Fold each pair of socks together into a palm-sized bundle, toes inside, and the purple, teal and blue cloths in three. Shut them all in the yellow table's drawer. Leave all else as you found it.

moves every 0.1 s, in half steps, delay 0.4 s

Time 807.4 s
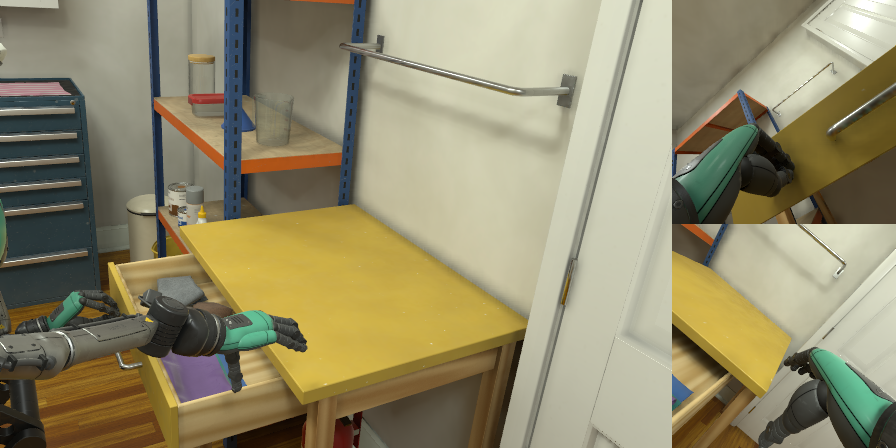C522 R485643449533591527570458558096t515490624i521604625m504605626r487605622l473600605e425578349 L387689548583530547474595484000t514461624i521453624m504451625r487449621l472447609e305630554

L542500524
L542500524
L542500524t501496499
L542500524i501497501
L544500524t501497499
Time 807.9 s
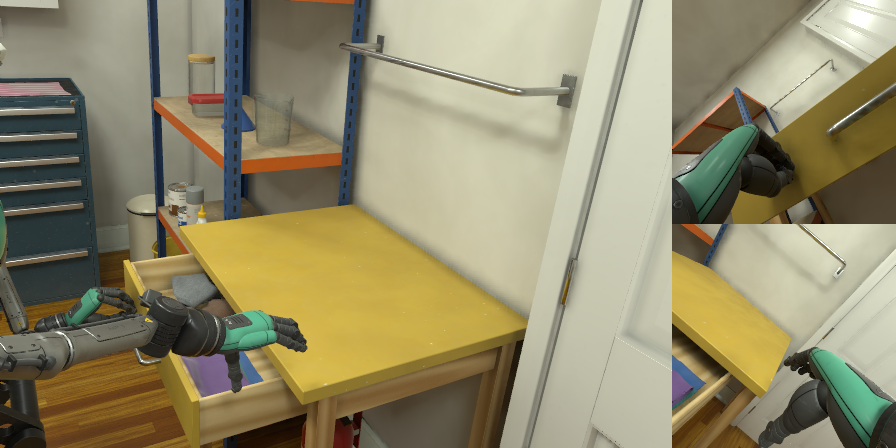C522 R485643449533591527570458558096t515490624i521604625m504605626r487605622l473600605e425578349 L396689553583531547474595484000t514461624i521453624m504451625r487449621l472447609e309631555

L544500524
L544500524
L542500524
L542502524
L544500524i501496501
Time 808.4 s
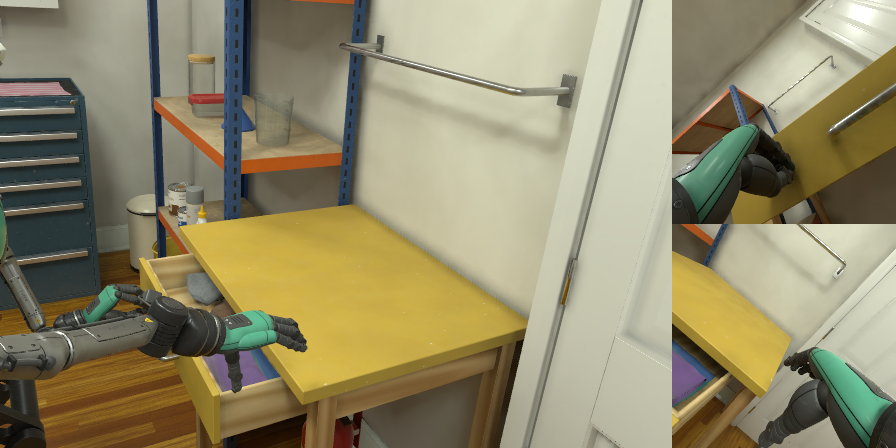C522 R485643449533591527570458558096t515490624i521604625m504605626r487605622l473600605e425578349 L404689558583531547474595484000t514462624i521453624m504452625r487449621l472447609e313632555

L544500524
L542500524
L544500524
L544500524
L544500524
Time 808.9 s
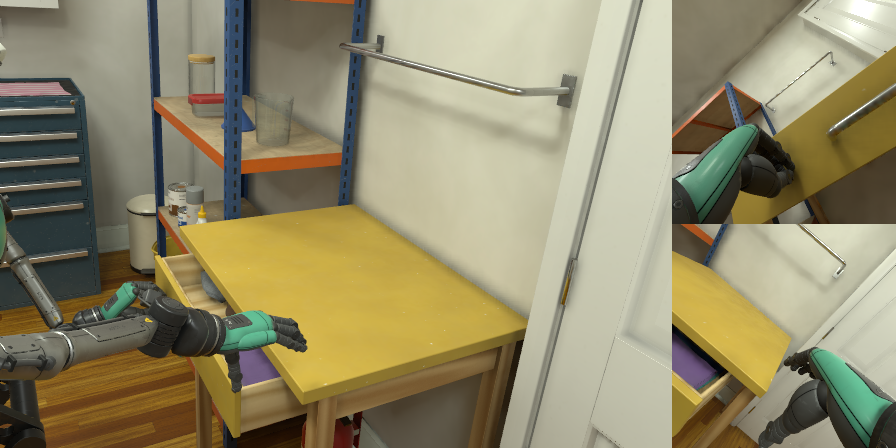C522 R485643449533591527570458558096t515490624i521604625m504605626r487605622l473600605e425578349 L412689562583531547474595484000t514462624i522453624m504452625r487449621l472447609e317633555

L544500524t500497499
L544500524
L544500524i501496502
L544500524
L544500524
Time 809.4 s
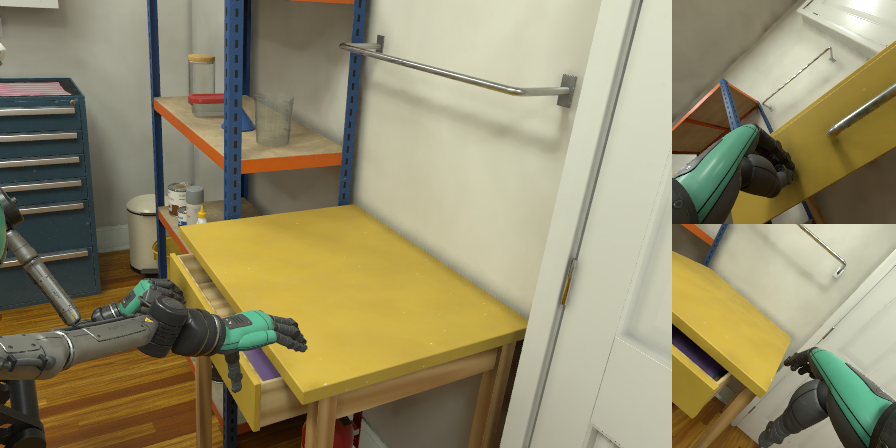C522 R485643449533591527570458558096t515490624i521604625m504605626r487605622l473600605e425578349 L421689567583531547474595484000t514461624i522453624m504452624r487449621l472447609e322634555

L542500524
L542500522
L535500519
L526500514
L520500509
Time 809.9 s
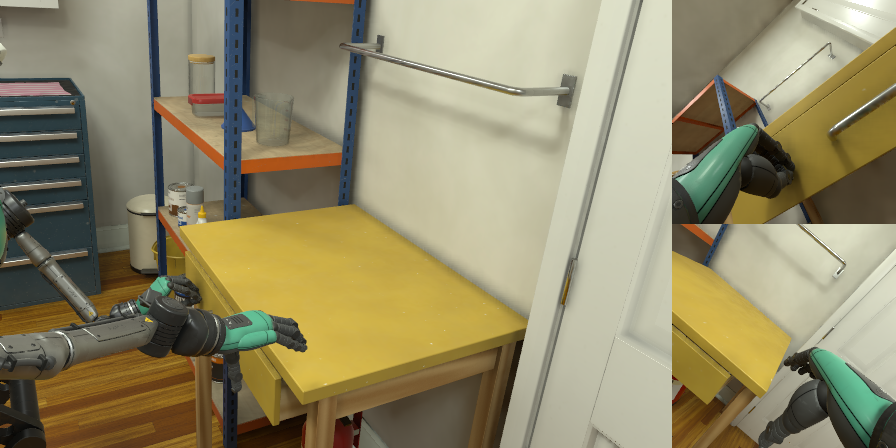C522 R485643449533591527570458558096t515490624i521604625m504605626r487605622l473600605e425578349 L429689572583531547474595485000t513462624i522453624m504452624r487449621l472447609e328636554

L517500507i501495501
L515500508
L515500508t500497498
L515500508
hold
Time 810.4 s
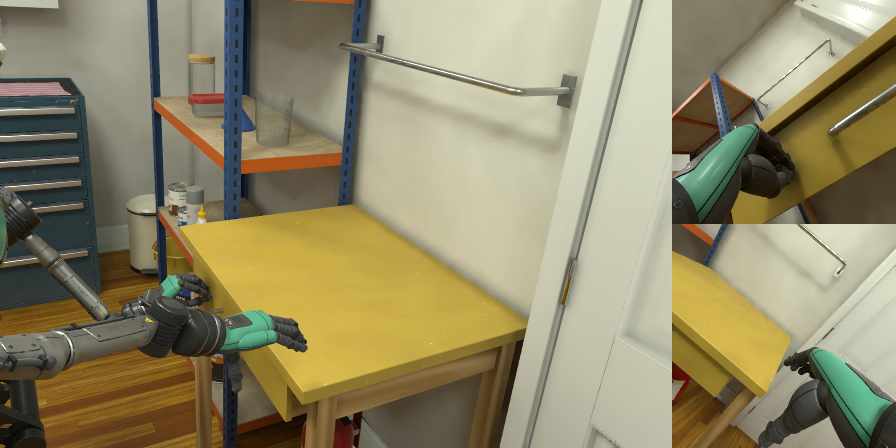C522 R486643449533591527570458558096t515490624i521604625m504605626r487605622l473600605e425578349 L434689575583531547474595485000t513462624i522453624m504452624r487449621l472447609e332636553

hold
L511500504
Lt501498500
hold
hold
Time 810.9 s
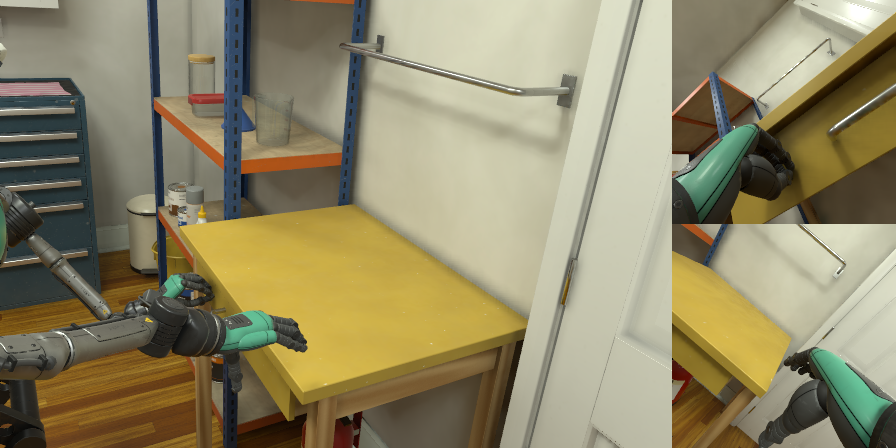C522 R486643449533591527570458558096t515490624i521604625m504605626r487605622l473600605e425578349 L436689576583531547474595484000t513462623i522453623m504452624r487449621l472447609e334637553

hold
Lt500497499
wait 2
L511500504t501497499
L513500506
L515500508
L518500509
L518500509
L515500508
L513500506
L513500506
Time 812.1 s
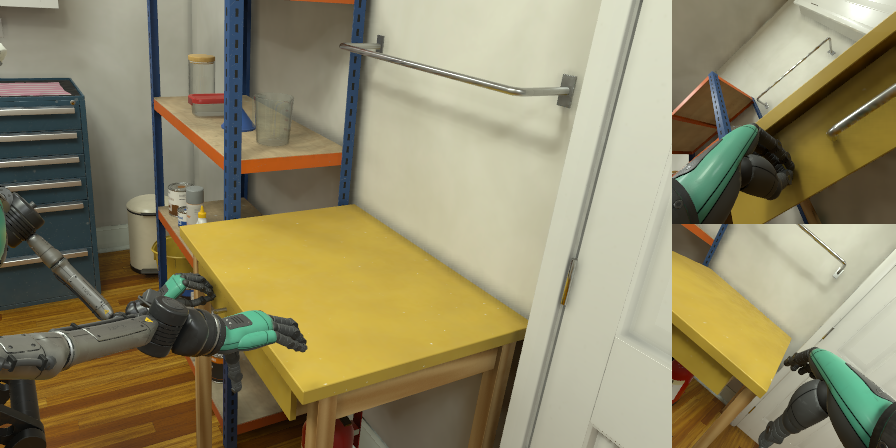C522 R485643449533591527570458558096t515490624i521604625m504605626r487605622l473600605e425578349 L437689576583531547474595484000t513461623i522453623m504452624r487449621l472447609e334637553

Lm500498501
L513502506
hold
hold
L502502502t501498499
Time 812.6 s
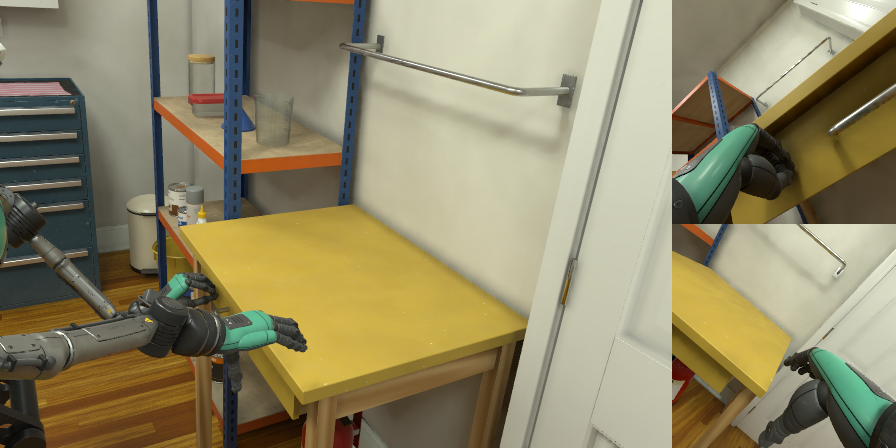C522 R485643449533591527570458558096t515490624i521604625m504605626r487605622l473600605e425578349 L438689577583531547474595484000t513462623i522453623m504453624r487449621l472447609e336637552

L491500495t500501500i502491503m500494501r500497500l500497500
L473500482t500506501i501487503m500490501r500492500l499494500
L453498473t500506501l500494500
L447496472t501510501i499489501m500489501r501490500l500492500
L454496475t501512501i499488500m500487501r500487500l501489500
L462496479500500500500t501515500i499485499m500485500r501488500l500484500e475488510
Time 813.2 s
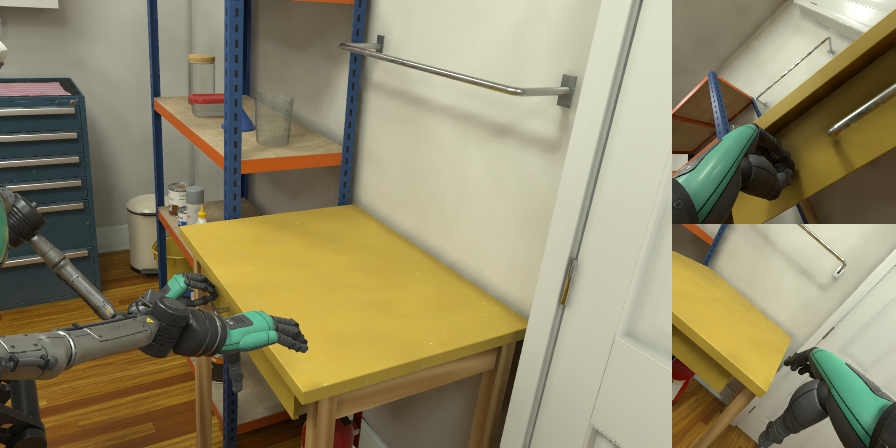C522 R486644450532591527570458558096t515490624i521604625m504605626r487605622l473600605e425578349 L437689576583531547474595484000t514462623i523448625m504449625r487447621l472445609e335637553

L469496482t500515500i499484499m500484500r500485500l500485501
L472494486t500511500i499489500m500488500r500488500l501488500
L474494486498500502500t500506500m500493500r500492500l501492500
L474490492i500499500
L476490491498500502500t501500501
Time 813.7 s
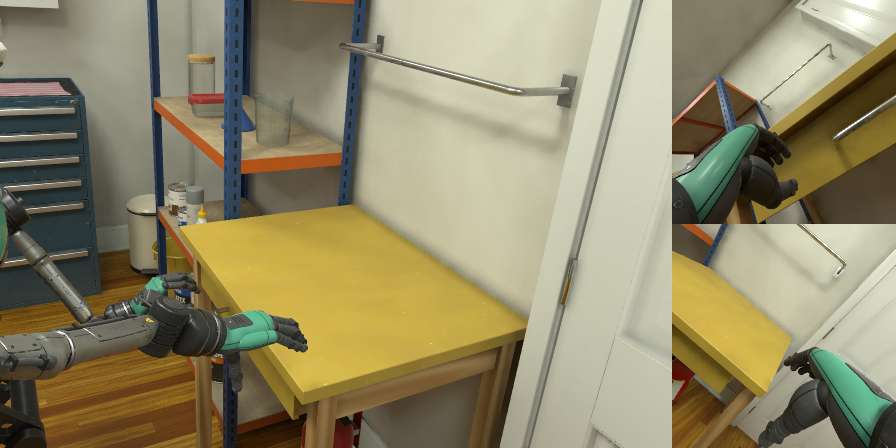C522 R486643450533591527570458558096t515490624i521604625m504605626r487605622l473600605e425578349 L425688570582531547473595484034t514478624i522428626m504430625r488430621l472429609e326635555

L479490493498500502500t501500501
L481488493499500504500t501499500
L479488493
L479488495498500502500
L481488495498500502500
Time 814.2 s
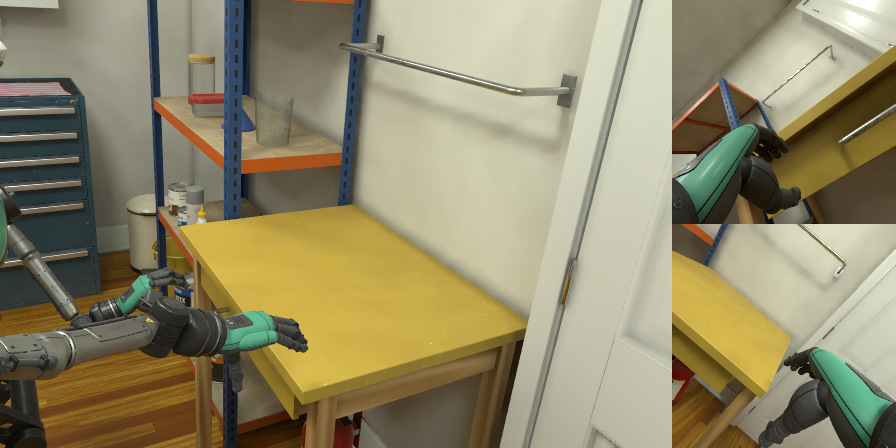C522 R486644450532591527570458558096t515490624i521604625m504605626r487605622l473600605e425578349 L419687567582533547472594483051t515486625i521420625m504421625r488420621l473418610e320632557

L481488493499500504500t500503500i500498500m500497500r500497500l500497500
L478490491t500509500i500492500m500492500r500491500l500492499
L479490493498502502500t500514500i500487500m500487500r500486500l500491498
L479490493498502502500t500517500i500483500m500483500r500483500l500489497
L479488493498500502500t500518499i500486500m500482500r500483500l500488495
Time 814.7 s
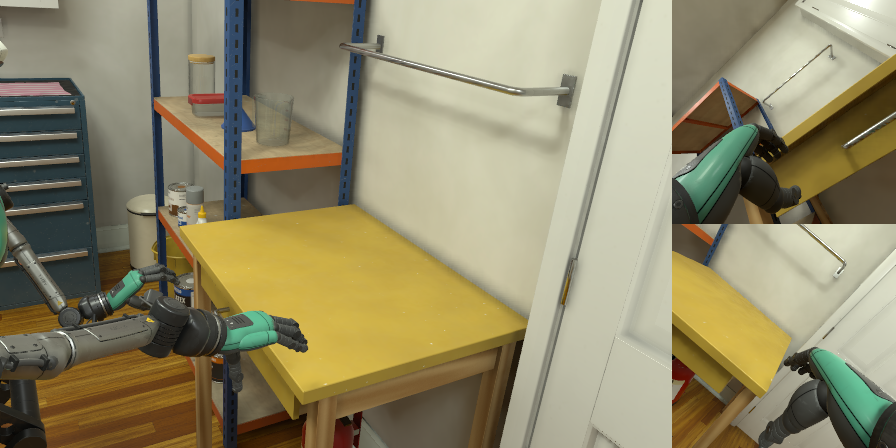C522 R486644450532591527570458558096t515490624i521604625m504605626r487605622l473600605e425578349 L414684566581536547469593482050t515485624i521420625m504421625r488420621l473418610e315628560

L478488491498500502500t500512499
L479488493498500502500i500494499l499494497
L479488493498500502500
L479488493498500502500
L479488493498500502500l500498499
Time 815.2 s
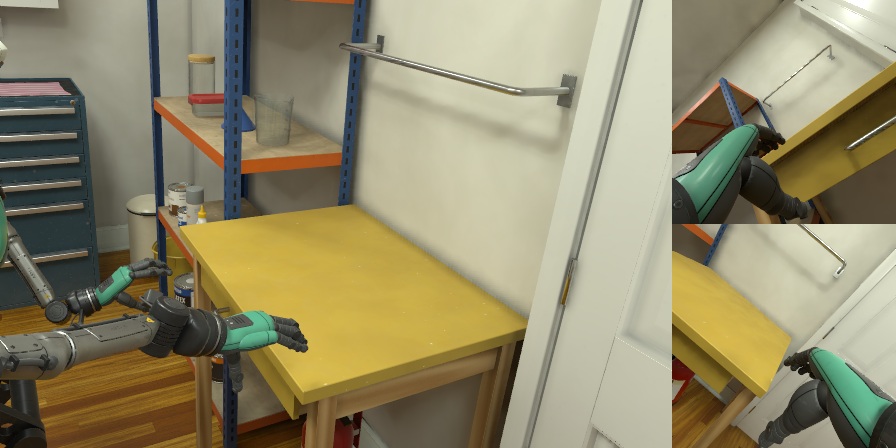C522 R486644450532591527570458558096t515490624i521604625m504605626r487605622l473600605e425578349 L408681563580539546466592481092t515507624i521400626m504399626r488398622l473402606e310624562

L479488493498500502500
L479486493498500502500
L480486491498500502500
L481486493498500502500
L481488493498500502500
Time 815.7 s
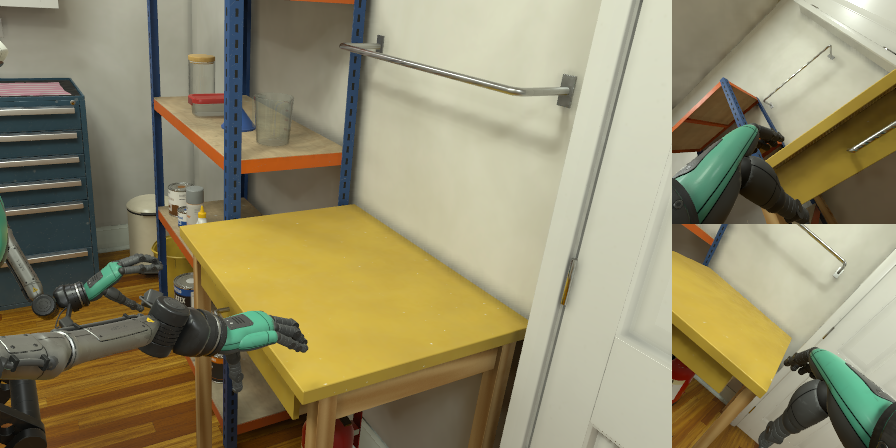C522 R486644450532591527570458558096t515490624i521604625m504605626r487605622l473600605e425578349 L402678561579542545464591479096t515510624i522396625m504396626r488395622l472397603e306619563

L479486495499500504500
L481486493
L481486495498500502500
L483488494498500502500
L485490496
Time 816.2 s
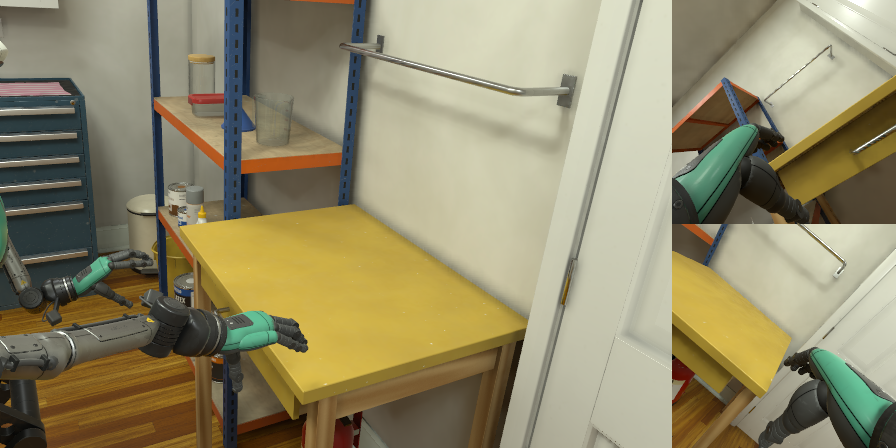C522 R486644450532591527570458558096t515490624i521604625m504605626r487605622l473600605e425578349 L397675559578544544462590477096t515510624i522396625m504395626r488395622l472397603e303614565

L490494498
L496496499
hold
hold
hold
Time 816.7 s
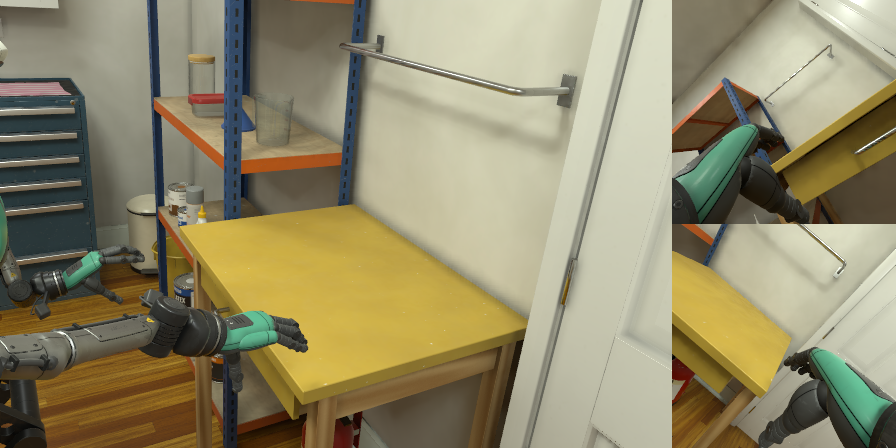C522 R486644450532591527570458558096t515490624i521604625m504605626r487605622l473600605e425578349 L392672558577547544460588477096t515510624i522396625m504395626r488395622l472397603e300610566

hold
hold
hold
hold
hold
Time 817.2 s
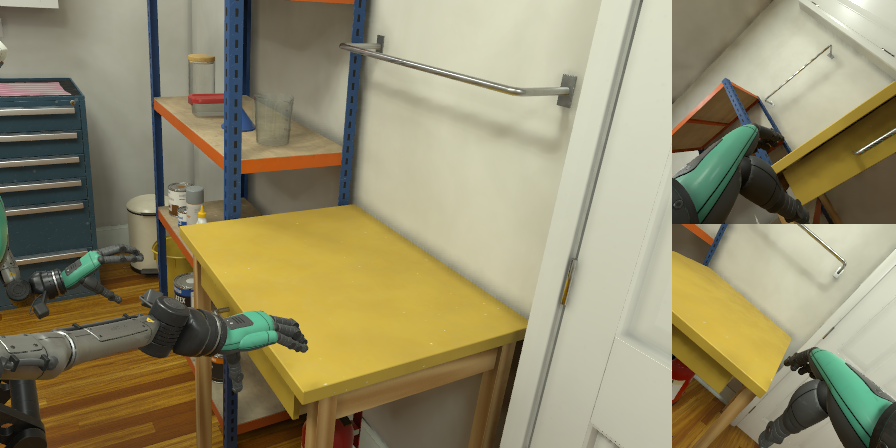C522 R486644450532591527570458558096t515490624i521604625m504605626r487605622l473600605e425578349 L392671558577547544460588477096t515510624i522396625m504395626r488395622l472397603e300609566

hold
hold
hold
hold
hold
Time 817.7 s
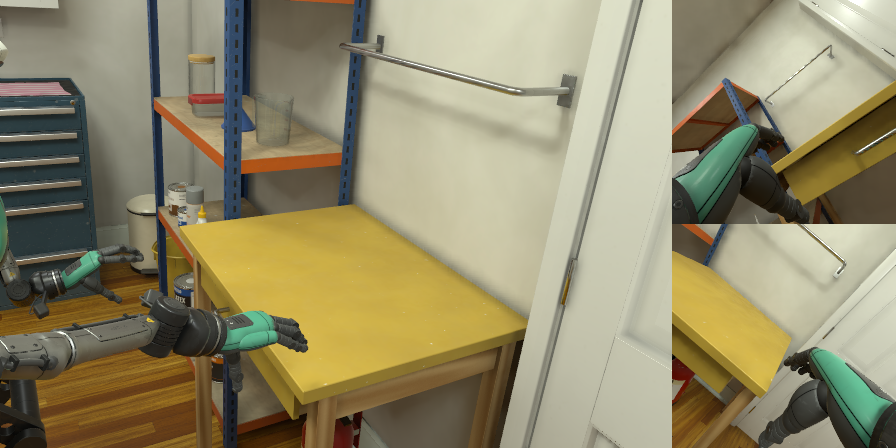C522 R486644450532591527570458558096t515490624i521604625m504605626r487605622l473600605e425578349 L392671558577547544460589477096t515510624i522396625m504395626r488395622l472397603e300609566

done
